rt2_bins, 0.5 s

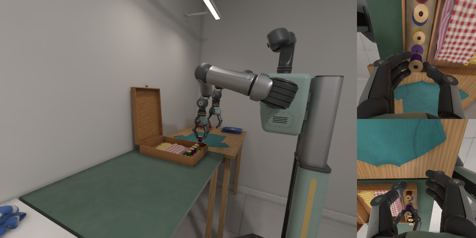R 460 -273 184, 0 0 -100, -100 -8 0, 40, tips 0 -29 145, 23 28 147, 0 28 146, -23 28 147. L 497 -85 129, -1 -1 -100, 100 3 -1, 27, tips 0 22 145, 23 -19 146, 0 -23 147, -23 -19 146. Base. Camera 101 1031 437, 45 -88 -16, -88 -46 5

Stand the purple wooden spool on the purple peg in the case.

0 128 128 128 128 128 128 175 128 128 128 128 128 128 128 128 128 128 128 128 131 129 118 128 128 128 207 128 128 128 128 128 128 128 128 128 128 128 128 128 128 128
